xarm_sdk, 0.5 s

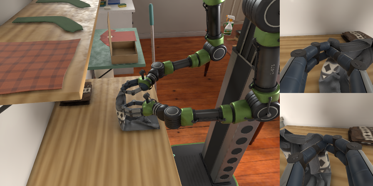R 502 -72 152, 96 22 -15, 23 -97 5, 0, tips 0 -8 145, 12 2 145, -12 5 147. L 504 64 150, 96 -23 -14, -23 -97 -3, 0, tips 0 8 145, 12 -2 145, -12 -3 146. Base. Camera 503 767 784, -8 -78 -61, -99 11 -1
right.set_servo_cartesian([501.7, -72.0, 151.8, 159.6, -81.0, 33.4])
right.set_gripper_position(0)
right.move_thumb(0.0, -7.6, 145.3)
right.move_index(11.5, 2.2, 145.5)
right.move_middle(-11.5, 4.8, 146.8)
left.set_servo_cartesian([504.0, 63.8, 150.1, -165.9, -81.8, -27.5])
left.set_gripper_position(0)
left.move_thumb(0.0, 8.5, 145.0)
left.move_index(11.5, -1.9, 145.1)
left.move_middle(-11.5, -2.6, 145.7)
base.move(0.0, 0.0, 0.0)

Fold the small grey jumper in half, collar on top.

right.set_servo_cartesian([486.1, -73.3, 147.2, 146.5, -83.4, 46.4])
right.move_thumb(0.0, 22.8, 125.4)
right.move_index(11.5, -20.3, 132.3)
right.move_middle(-11.5, -20.0, 132.2)
left.set_servo_cartesian([487.6, 64.6, 146.4, -155.0, -84.4, -38.4])
left.move_thumb(0.0, -21.4, 126.0)
left.move_index(11.5, 19.7, 132.7)
left.move_middle(-11.5, 19.7, 132.5)
